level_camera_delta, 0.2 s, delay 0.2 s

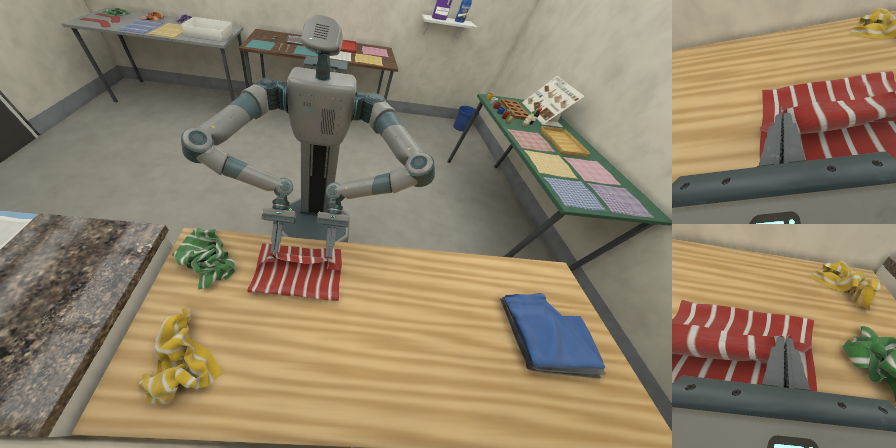R -156 864 544, -5 57 -82, -100 0 7, 3. L 63 866 544, -6 58 -81, -100 0 7, 2. Base. Camera 1752, 8 77 63, 99 -11 0

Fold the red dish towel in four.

R502530538502499500497 L502529537502500499498
